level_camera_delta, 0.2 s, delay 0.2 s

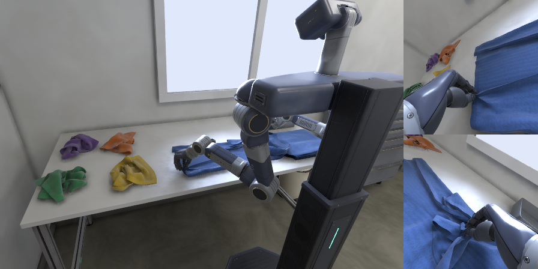R 364 637 1191, -23 97 -11, -66 -8 74, 0, tips 15 42 125, 22 54 126, 5 54 128, -13 47 122, -28 49 109. L -63 666 928, -7 99 7, 69 10 -71, 0, tips 13 -44 124, 22 -53 126, 1 -51 125, -12 -47 122, -28 -49 110. Base. Camera 1491, 2 46 89, 100 -4 0

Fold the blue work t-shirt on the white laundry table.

R505519510500509500500t506546472i497476487m500482490r500500500l500500500 L500500500500500500501t508459474i496528486m503511494l500499500 B500500500
